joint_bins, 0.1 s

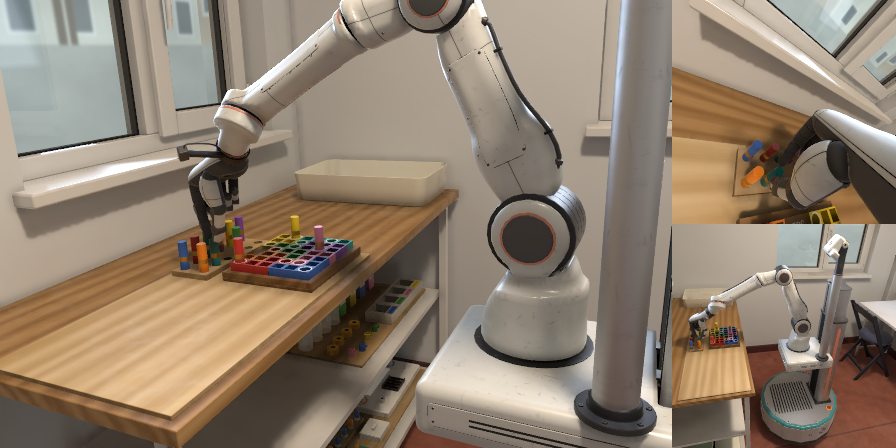R joints 3 17 102 -45 31 45, 724 -75 91, 6 -3 -100, 89 -46 7, 8, tips 22 45 176, 22 87 178, 9 62 105, -14 57 94, -30 55 85. Torso joints 355. Base. Camera -63 840 426, 46 -85 -27, -89 -46 -5

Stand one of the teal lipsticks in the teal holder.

128 128 129 127 127 129 12 129 131 128 128 128 128 128 128 128 128 128 128 128 128 128 128 128 128 128
